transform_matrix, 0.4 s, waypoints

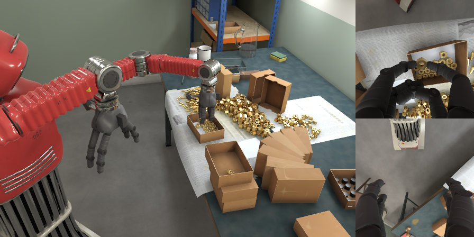R 464 85 307, 0 0 -100, 0 100 0, 126, tips 18 -74 147, 18 74 147, -18 74 147, -18 -74 147. L 484 600 105, 3 -6 -100, -60 80 -6, 16, tips 18 30 140, 18 -3 143, -18 10 125, -18 -19 97. Camera 964 -361 871, -45 69 -58, 84 54 0
right matrix: -1.000 0.000 -0.002 0.464 0.000 1.000 0.000 0.085 0.002 0.000 -1.000 0.307; gripper: 0.126; thumb: 0.018 -0.074 0.147; index: 0.018 0.074 0.147; middle: -0.018 0.074 0.147; ring: -0.018 -0.074 0.147
left matrix: -0.801 -0.598 0.027 0.484 -0.599 0.799 -0.058 0.600 0.013 -0.063 -0.998 0.105; gripper: 0.016; thumb: 0.018 0.030 0.140; index: 0.018 -0.003 0.143; middle: -0.018 0.010 0.125; ring: -0.018 -0.019 0.097

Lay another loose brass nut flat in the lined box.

right matrix: -1.000 -0.001 0.000 0.464 -0.001 1.000 0.000 0.085 0.000 0.000 -1.000 0.307
left matrix: -0.610 -0.791 0.040 0.462 -0.792 0.608 -0.051 0.623 0.016 -0.063 -0.998 0.084; gripper: 0.002; thumb: 0.018 0.025 0.139; index: 0.018 0.006 0.139; middle: -0.018 0.018 0.117; ring: -0.018 -0.022 0.098
